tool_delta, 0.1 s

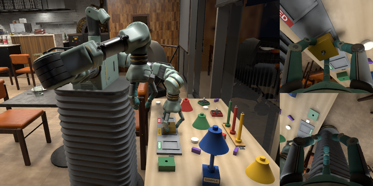R -6 270 677, 0 100 0, -100 0 9, 33, tips 0 -25 147, 21 13 147, -21 12 147. L 149 509 948, -5 100 0, 99 5 -9, 56, tips 0 30 145, 34 -18 147, -35 -18 148. Base. Camera 559, -1 32 95, 100 3 0

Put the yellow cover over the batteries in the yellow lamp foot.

R500500500500500500499t500499500i500500500m500500500 L500500500500500500486t500502501i498500500m502500500
